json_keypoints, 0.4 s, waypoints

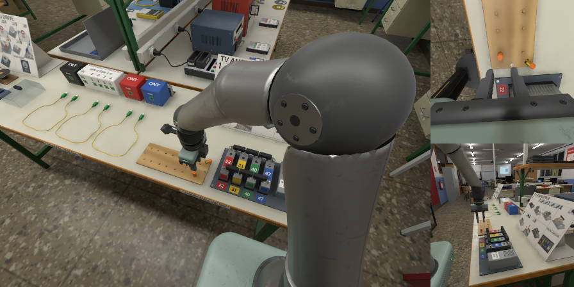R 298 349 101, 0 0 -100, 100 0 0, 28. Camera 2 174 677, 56 19 -81, 33 -94 0
{"arm": {"points": [297.6, 348.7, 221.3, 274.0, 349.3, 101.2, 322.3, 349.3, 101.4]}}

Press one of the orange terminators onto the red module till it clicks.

{"arm": {"points": [294.8, 362.9, 185.8, 270.3, 364.2, 65.8, 318.6, 363.7, 65.7]}}
